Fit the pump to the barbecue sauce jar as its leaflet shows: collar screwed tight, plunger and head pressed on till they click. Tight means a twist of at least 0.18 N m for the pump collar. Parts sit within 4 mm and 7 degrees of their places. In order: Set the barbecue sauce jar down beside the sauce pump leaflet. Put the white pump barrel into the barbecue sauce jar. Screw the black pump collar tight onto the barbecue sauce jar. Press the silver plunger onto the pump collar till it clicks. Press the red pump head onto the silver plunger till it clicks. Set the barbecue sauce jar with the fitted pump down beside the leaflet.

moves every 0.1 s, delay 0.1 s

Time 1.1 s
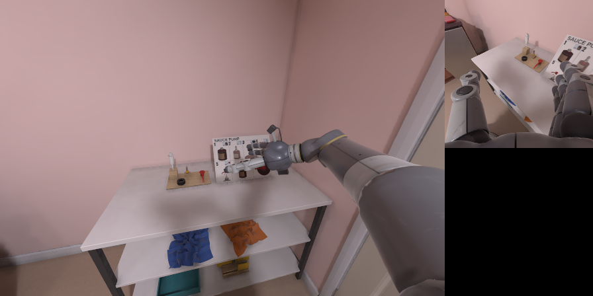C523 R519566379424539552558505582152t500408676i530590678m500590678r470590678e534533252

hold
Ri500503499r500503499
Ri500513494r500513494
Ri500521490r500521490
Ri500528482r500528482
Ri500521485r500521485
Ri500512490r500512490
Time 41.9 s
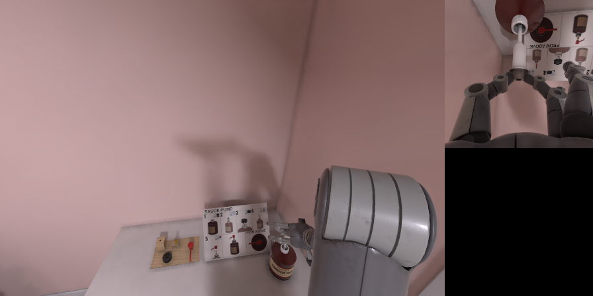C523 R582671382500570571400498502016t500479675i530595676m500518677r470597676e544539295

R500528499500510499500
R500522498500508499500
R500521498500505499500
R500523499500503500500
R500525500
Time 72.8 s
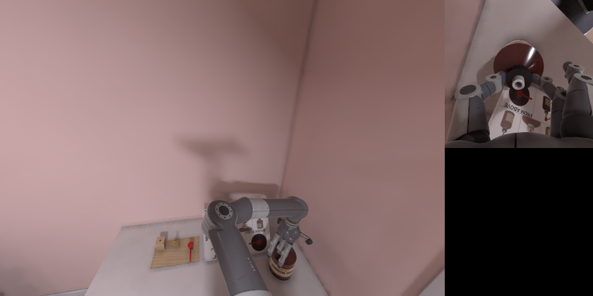C523 R583699383500600500422500438045t500464675i530595676m500532677r470594676e496604344

hold
Rt500519495m500470490
Rt500508498m500487497
Rt500499500m500501500
Rt500498500m500502500
Rt500497500m500503500
Rt500496500m500503500
Rt500490500i500512493m500510500r500512494
Ri500517491m500509500r500517491
Rt500494500i500521487m500507500r500522488
Ri500516489r500515490
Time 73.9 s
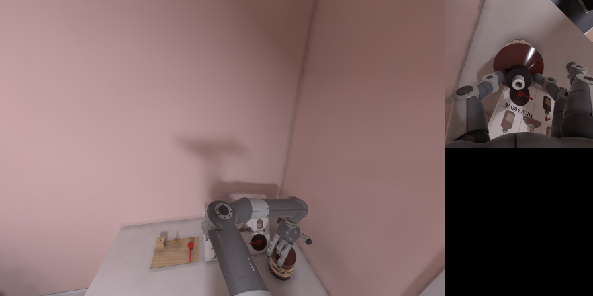C523 R582699383500600500421500438065t500454675i530607670m500543678r470606670e496604344

R500499500i500513490r500513491
R500489500i500509493r500507494
R500476500t500502500i500506495m500498500r500508493
R491473500501495499500t500511500m500489500
R479477501501489499500t500512500m500488500
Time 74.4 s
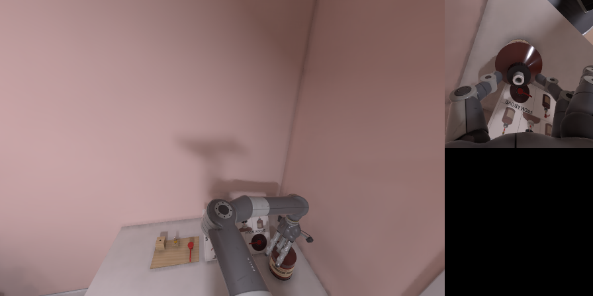C523 R582692383500600500422500438066t500454675i530624658m500544678r470621660e494599341

R468488502498476496500t500512500i500501499m500488500
R461499502494463491500t500511500m500489500
R458504503491456489500t500503500i500499500m500494499r500502498
R457505503489453489500i500501500m500499500r500503497
R457505502489451489500t500504500m500497500
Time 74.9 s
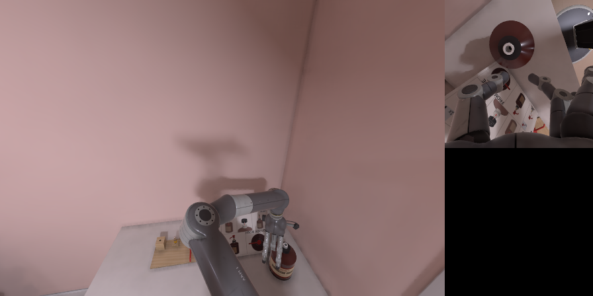C523 R563689384515599495474499404037t500468675i530623658m500528677r470622660e476594327

R457506502489451489500t500508498i500498502m500488497r500501499
R457505502488452488500t500501500i500500501m500500501r500503497
R458505501488452488500t500502500m500496500r500503497
R458505501488452488500t500510498i500496504m500487496r500501499
R458505500487453488500t500499501i500501500m500499500r500504496
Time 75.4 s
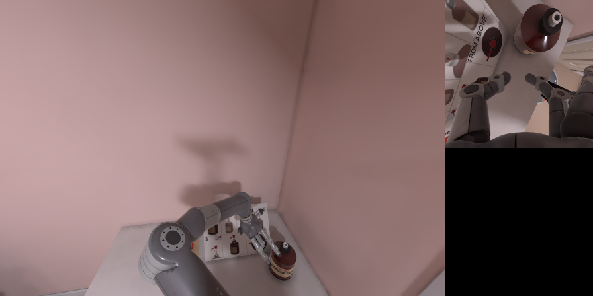C523 R540691386540592500561473425029t500471675i530624657m500524678r470621661e460593306

R459506500487453488500t500500501m500504501
R459506501488453487500
R459505500488454487500
R459505500487454486500
R460506500488455485500
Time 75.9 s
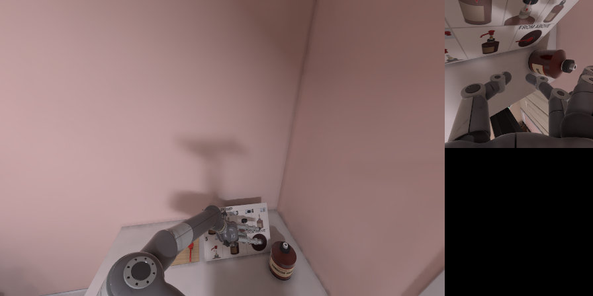C523 R516694387552582522583445509029t500473676i530623658m500525678r470620661e453590287

R460506500489456485500
R460505500489456485500
R461505500489456485500
R461505501490457485500
R461505502492458484500
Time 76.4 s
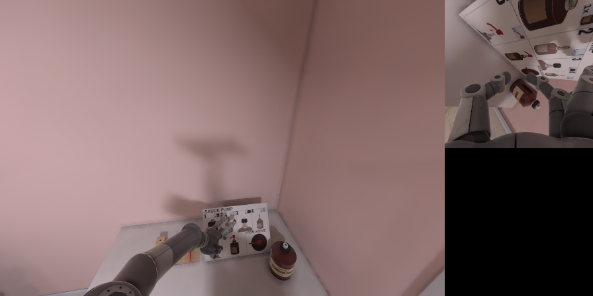C523 R494697388545575549523438575029t500472676i530623658m500525678r470620661e452586274

R462506503493458484500
R462507504493459485500
R463508506494460485500
R464508508495460485500
R464509510496461485500
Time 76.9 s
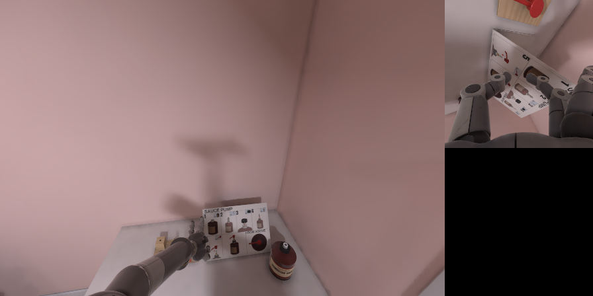C523 R471701390520572566443454568029t500472676i530623658m500525678r470620661e453583273

R465510511497461486500
R465510513498462487500
R466510515499462487500
R467511516501462488500
R468512518502462489500
